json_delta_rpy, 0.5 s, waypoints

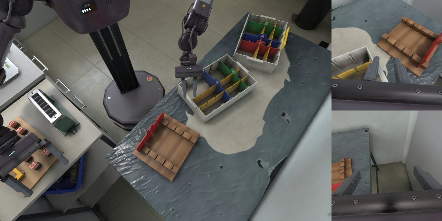R 600 -357 289, 75 23 -63, 28 -96 -1, 110. L 509 183 144, 70 -33 -63, -43 -90 0, 30. Base. Camera 816 -54 825, -39 15 -91, 47 88 -5

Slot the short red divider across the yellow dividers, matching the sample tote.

{"right": {"position": {"x": 0.3, "y": -0.7, "z": -0.5}}, "left": {"position": {"x": 28.7, "y": -189.7, "z": 4.5}, "rotation": {"roll": -0.1, "pitch": 0.1, "yaw": -34.6}}}
